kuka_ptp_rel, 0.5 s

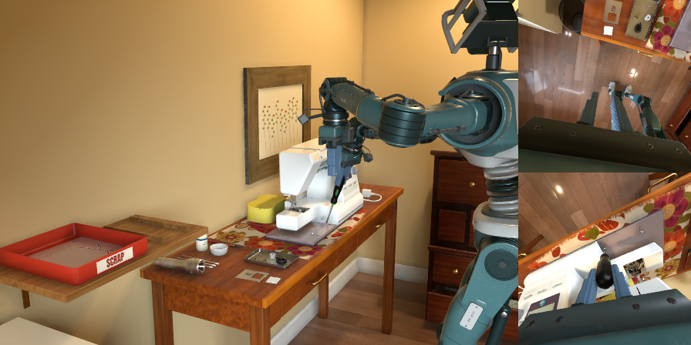R joints 60 33 -68 99 -130 90 70, 518 -144 949, 30 -3 -95, 20 98 3, 25. L joints 92 77 -80 123 97 -99 46, 359 328 1095, 1 0 -100, 1 -100 0, 24. Torso joints 469. Base. Camera -138 1598 1382, 48 -85 -21, -87 -49 -2

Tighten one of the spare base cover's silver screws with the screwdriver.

R: PTP_REL {A1 7.40, A2 1.98, A3 -9.79, A4 -0.11, A5 5.15, A6 -5.33, A7 -54.75}
R: GRIP(0.3)
L: GRIP(24.8)
